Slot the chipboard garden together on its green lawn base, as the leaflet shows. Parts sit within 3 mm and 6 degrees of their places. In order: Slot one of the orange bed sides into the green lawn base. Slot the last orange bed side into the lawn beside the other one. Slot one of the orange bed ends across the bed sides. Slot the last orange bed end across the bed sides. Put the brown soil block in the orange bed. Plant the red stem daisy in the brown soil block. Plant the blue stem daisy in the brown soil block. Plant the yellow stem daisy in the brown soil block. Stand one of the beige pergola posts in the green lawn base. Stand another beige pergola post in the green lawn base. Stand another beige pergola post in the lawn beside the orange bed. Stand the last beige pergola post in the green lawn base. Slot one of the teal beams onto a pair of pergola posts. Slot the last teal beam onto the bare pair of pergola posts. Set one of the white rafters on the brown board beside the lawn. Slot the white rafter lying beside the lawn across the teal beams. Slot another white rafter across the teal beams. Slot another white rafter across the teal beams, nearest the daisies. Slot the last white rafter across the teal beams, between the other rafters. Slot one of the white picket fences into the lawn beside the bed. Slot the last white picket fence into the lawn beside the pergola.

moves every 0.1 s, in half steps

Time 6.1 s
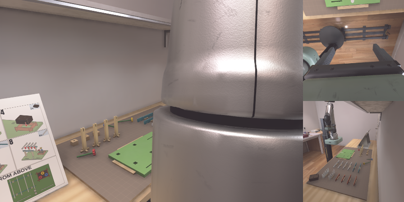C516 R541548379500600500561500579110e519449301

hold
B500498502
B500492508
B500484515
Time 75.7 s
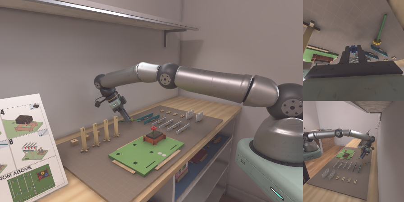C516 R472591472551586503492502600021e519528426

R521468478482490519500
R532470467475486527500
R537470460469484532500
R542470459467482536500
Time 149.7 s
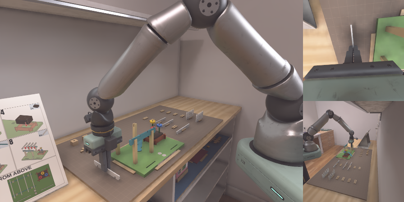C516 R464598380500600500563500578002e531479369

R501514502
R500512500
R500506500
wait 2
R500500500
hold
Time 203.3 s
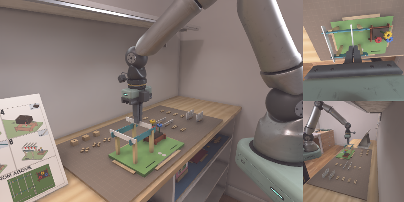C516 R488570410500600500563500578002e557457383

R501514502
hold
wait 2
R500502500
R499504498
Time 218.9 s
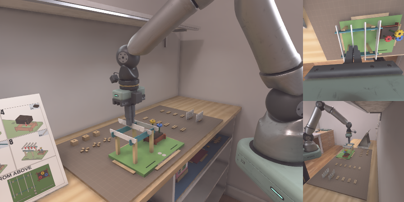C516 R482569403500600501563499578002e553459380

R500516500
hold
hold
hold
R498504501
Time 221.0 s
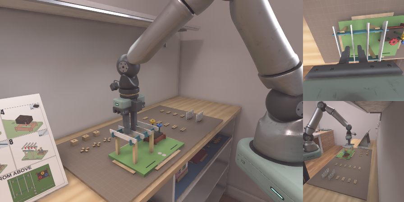C516 R482575403500600501563500578022e550461381

R500486500
R510476510500504500500
R529470531500514500500
R548472554500526500500
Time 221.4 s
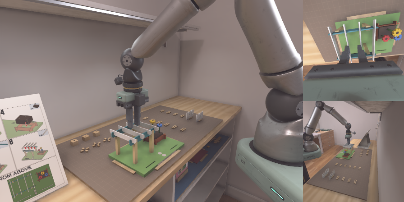C516 R486570407500600501568500573022e554458381

R566482570499536498500
R576492580499540498500
R580500585500540500500
R580504585500540500500
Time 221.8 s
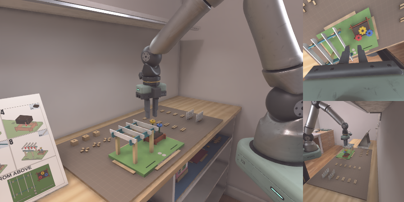C516 R503568425500600500587500550022e562454386

R578508583500540500500
R577510585500540500500
R577510585500540500500
R578512583502542499500
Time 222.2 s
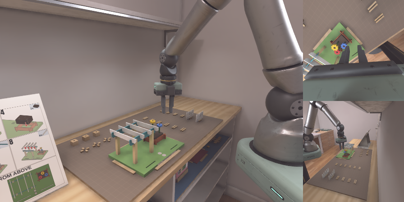C516 R520570443500600500598500520022e566453392

R578514583502542499500
R576514583500540500500
R578516583500540500500
R578516583500540500500
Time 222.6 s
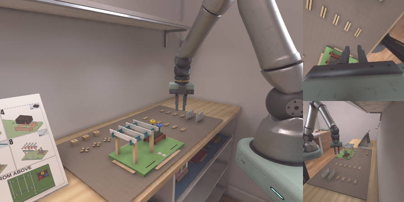C516 R538574462499600500599500489022e566454399

R577518585502540499500
R576520583502540499500
R577520582500540500500
R577520582500538500500
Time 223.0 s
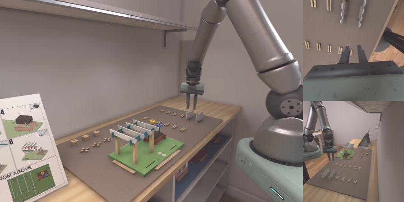C516 R555578480500600500591500459022e563459411

R575522579500538500500
R564522569502534499500
R552520556502526499500
R535520538500518500500
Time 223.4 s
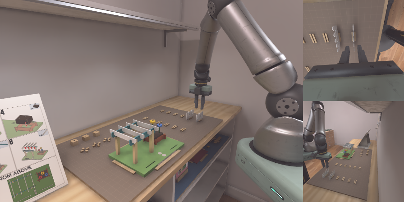C516 R568583494500600500579500439022e561465424

R518522519500510500500
R504520505
hold
hold
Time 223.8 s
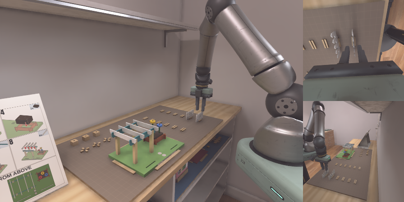C516 R569586496500600500578500437022e561468428

hold
R500518500
R502534499
R503536500
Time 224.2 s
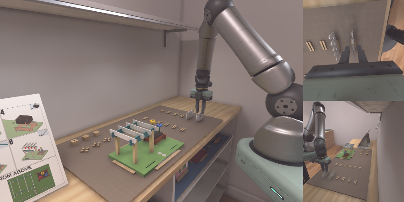C516 R569591495500600500578500437022e560470429

R500528500
R498516501
R500506500500498500478
hold
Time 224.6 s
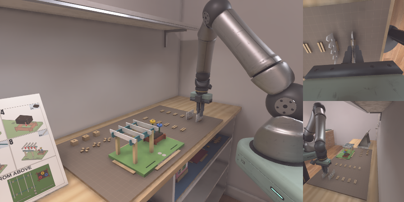C516 R569594496500600500578500438002e559472432

hold
hold
R500496500
R500484500
R499470498
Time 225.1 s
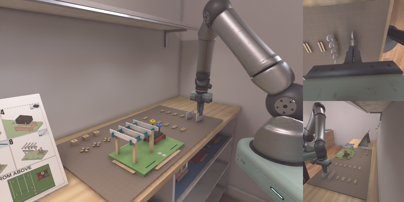C516 R569592496500600500578500438002e560471431

R498458497
R495452491
R481462466
R466478440
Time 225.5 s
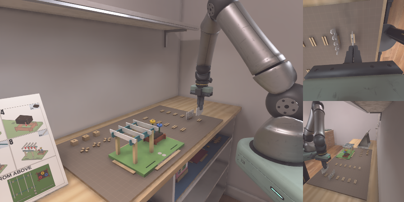C516 R567583492500600500578500438002e561465424

R451488419
R446494405
R444498399
R441500399
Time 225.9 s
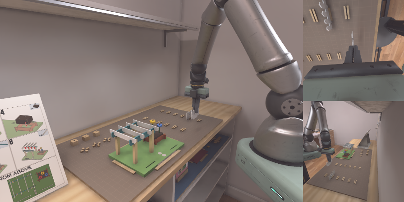C516 R556581472500600500578500438002e562459408

R442500401500502500500
R442502401
R441504399
R442506401
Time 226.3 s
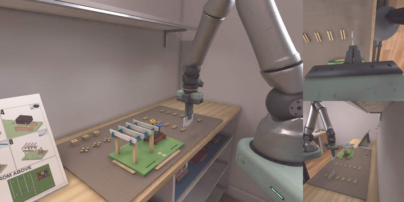C516 R543582450500600501578500437002e563455394

R442506401
R442508401
R446510405
R450512414
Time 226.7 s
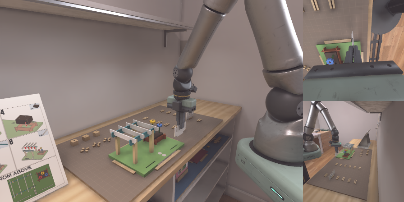C516 R530584429500600501578500437002e563454383

R462514436
R475518456
R488522479
R495522494
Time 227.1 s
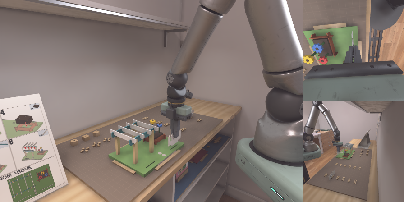C516 R524588418500600500578500437002e560455379

R500514500
hold
hold
hold
R498500501
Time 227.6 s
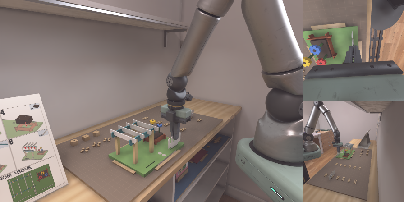C516 R524589418500600500578500437002e558456380

R498502501498498501500
R498508501
R500516500
R500518500
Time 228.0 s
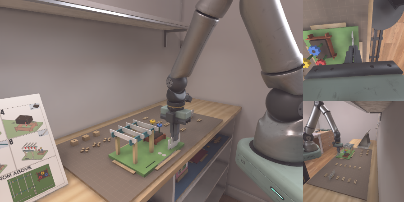C516 R524591418500600500578500438002e557457381

R500516500
R500512500
hold
hold
R500500500
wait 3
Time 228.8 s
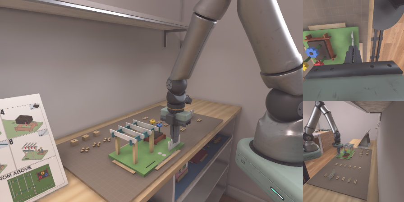C516 R524593418500600500578500438002e556458381

R500500500500500500511
hold
hold
hold
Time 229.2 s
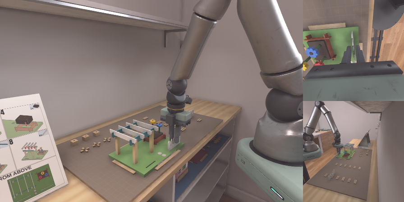C516 R524593418500600499578500438013e556458381

R500496500
R500482500
R502470503
R506464513
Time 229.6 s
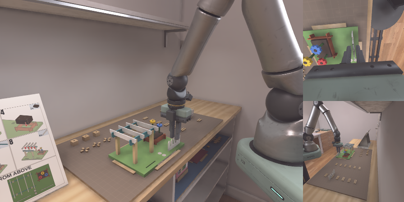C516 R524588419499600499578500438013e559456380

R512466534
R525474567
R536486594502500499509
R541492607
